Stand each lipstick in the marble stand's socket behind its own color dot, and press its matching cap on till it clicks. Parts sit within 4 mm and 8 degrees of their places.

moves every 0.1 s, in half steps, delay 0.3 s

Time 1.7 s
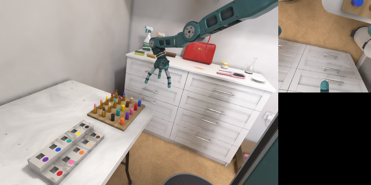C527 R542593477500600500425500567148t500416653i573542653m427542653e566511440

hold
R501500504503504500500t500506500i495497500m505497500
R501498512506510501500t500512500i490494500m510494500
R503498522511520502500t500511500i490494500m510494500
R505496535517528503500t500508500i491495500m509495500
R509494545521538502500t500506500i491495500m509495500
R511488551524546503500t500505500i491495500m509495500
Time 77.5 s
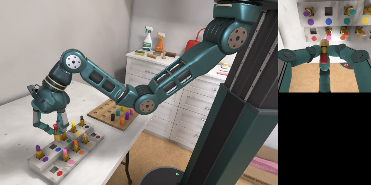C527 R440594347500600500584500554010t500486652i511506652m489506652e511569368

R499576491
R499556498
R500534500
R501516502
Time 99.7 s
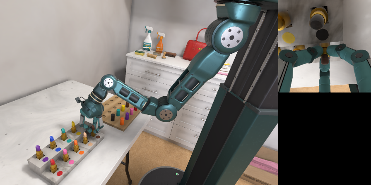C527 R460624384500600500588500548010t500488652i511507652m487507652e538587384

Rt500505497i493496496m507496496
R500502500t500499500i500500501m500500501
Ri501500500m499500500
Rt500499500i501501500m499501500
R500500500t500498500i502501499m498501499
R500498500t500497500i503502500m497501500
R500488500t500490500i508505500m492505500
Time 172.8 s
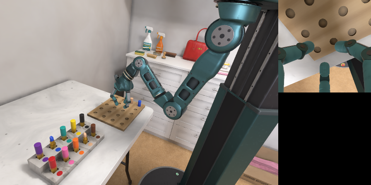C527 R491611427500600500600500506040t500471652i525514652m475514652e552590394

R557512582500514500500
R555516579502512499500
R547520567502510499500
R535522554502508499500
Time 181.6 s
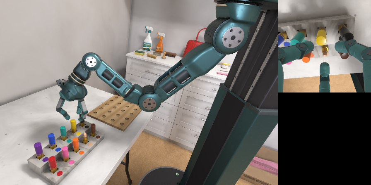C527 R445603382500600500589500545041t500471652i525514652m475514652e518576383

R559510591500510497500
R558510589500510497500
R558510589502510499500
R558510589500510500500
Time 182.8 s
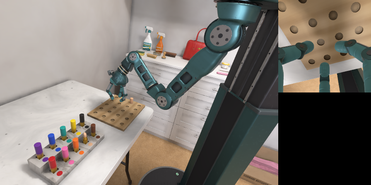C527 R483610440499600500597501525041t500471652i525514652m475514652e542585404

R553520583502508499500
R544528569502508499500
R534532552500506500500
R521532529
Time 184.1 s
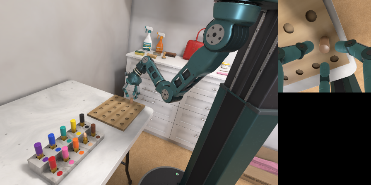C527 R502621469500600500599500515041t500471652i525514652m475514652e550583416

R500516500i496498500m504498500
Rt500504500i496498500m504498500
Rt500504500i496498500m504498500
Ri496498500m504498500
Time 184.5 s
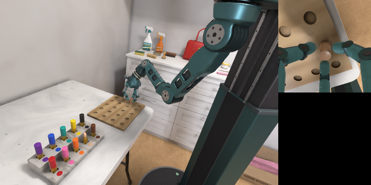C527 R502626468500600500599500515033t500474652i521512652m479512652e551584414

Rt500504501i496498500m504498500
Rt500504501i496498500m504498500
Rt500504500i499500500m501500500
R500498500t500505497i492496496m508496496
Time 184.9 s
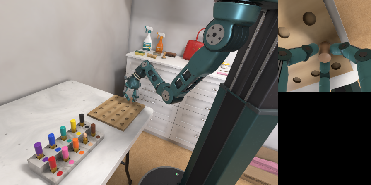C527 R502627468500600500599500515021t500480652i516509652m484509652e551584414

R499484498t500514492i480489487m520489487
R497468492500498500500t500523486i470483477m530483477
R485460469500496500500t500524485i469482476m531482476
R473462443499492498500i470483477
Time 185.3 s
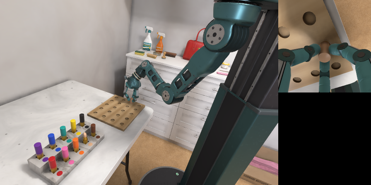C527 R502627468500600500599500515017t500483653i514508653m485509653e551584414

R462470422499490498500t500523486m530483477
R455476412500490500500
R453480406498488501500
R453482406498488501500
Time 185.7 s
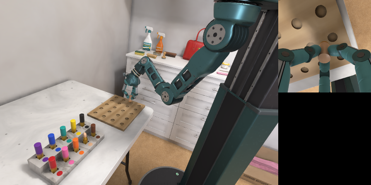C527 R499620462500600500598500518014t500484651i513507651m487508651e549584412

R455484407498488501500
R455484407500488500500
R453484406500488500500
R453484406498488501500
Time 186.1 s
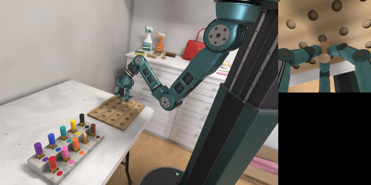C527 R489615442500600500597500526014t500485651i513507651m487508651e547587404

R453484406498488501500
R453482406500488500500
R453482406500488500500
R453484406497488500500
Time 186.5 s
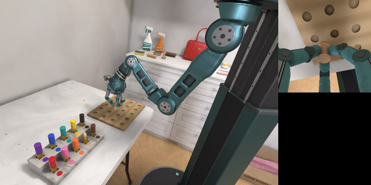C527 R479612422500600501594500535014t500485651i513507651m487508651e544587397

R455484407497488500500
R455484407498488501500
R455486407498490501500
R456490409500490500500
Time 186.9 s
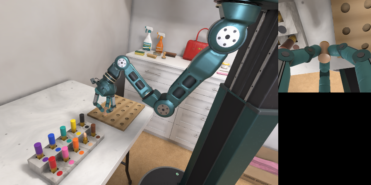C527 R469608402500600501590499543014t500485651i513507651m487508651e537586391

R460498423500490500500
R469508439498492501500
R481516462
R493518483500498503500
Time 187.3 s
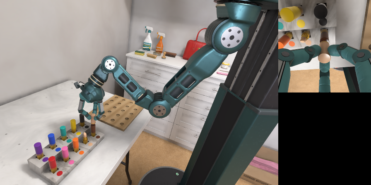C527 R459605382501600500586499550014t500485651i513507651m487508651e529583384

R499512496
hold
hold
R500506503
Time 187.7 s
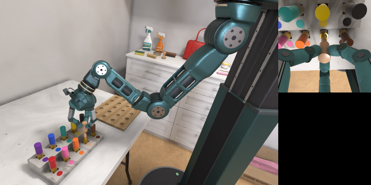C527 R455608372500600500584500554014t500485651i513507651m487508651e527582381

R500512503
R500520503
R500524500i469484477m531484477
R500528500i469484477m531484477
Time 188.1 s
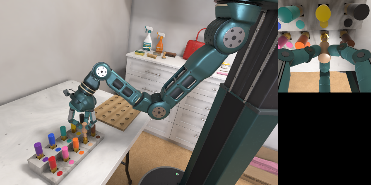C527 R455609372500600500584500554014t500485651i513507651m487508651e528582381

R500528500i469484477m531484477
R500526500i469484477m531484477
R500526500i469484477m531484477
R500528500i469484477m531484477
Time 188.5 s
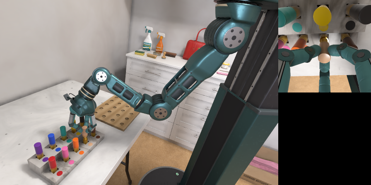C527 R455615373500600500584500554014t500485651i513507651m487508651e530583381

R502530499i469484477m531484477
R500530500i469484477m531484477
R503538500i469484477m530484478
R503536500
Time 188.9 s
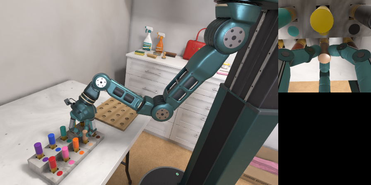C527 R454620373499600500584501554013t500485651i513507651m487508651e532584381

R503534500
hold
hold
R503516500t500512494i484491491m516491491
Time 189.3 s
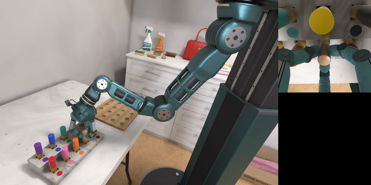C527 R454621373498600500584502554013t500485651i513507651m487508651e532585381

R503506500t500501500i499500500m501500500
R500504500t500499500i501500500m499500500
R500504500500500497500t500499500i501500500m499500500
Rt500498499i501500499m499500499
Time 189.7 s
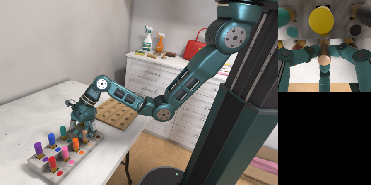C527 R455621373498600500584501554014t500484651i513508651m487508651e532585381

R501498502t500498500i501501500m499501500
R500488500t500490500i509505500m492505500
R500478500t500485501i515509501m486508501
R500462500t500481501i517510501m483510501
